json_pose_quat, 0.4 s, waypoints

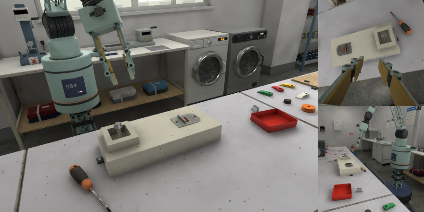R 747 148 227, 39 12 -91, -31 -92 -25, 50. Camera 1455 -29 461, -82 36 -45, 43 90 -5
{"arm": {"position": [0.747, 0.148, 0.227], "rotation": [0.096, -0.961, 0.180, -0.187], "gripper": 0.050}}

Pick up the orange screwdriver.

{"arm": {"position": [0.751, 0.142, 0.234], "rotation": [0.035, -0.952, -0.002, -0.304]}}
